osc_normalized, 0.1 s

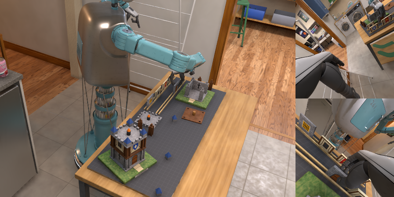R 413 -201 78, 0 0 -100, -70 72 0, 21, tips 15 29 125, 24 64 125, 6 65 125. L 288 392 234, 0 0 -100, -92 39 0, 64, tips 15 8 124, 15 -100 126, 6 -43 74. Base. Camera -339 -1626 1059, 30 76 -57, 94 -32 7

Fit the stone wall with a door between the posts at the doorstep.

[0.000, 0.000, 0.000, 0.000, 0.000, 0.000, 0.76, 0.000, 0.019, 0.000, 0.000, -0.016, 0.000, 0.000, -0.013, 0.000, 0.000, 0.000, 0.000, 0.000, 0.000, 0.000, -0.34, 0.000, 0.000, 0.000, 0.000, 0.000, 0.000, 0.000, 0.000, 0.000, 0.000, 0.000, 0.000]
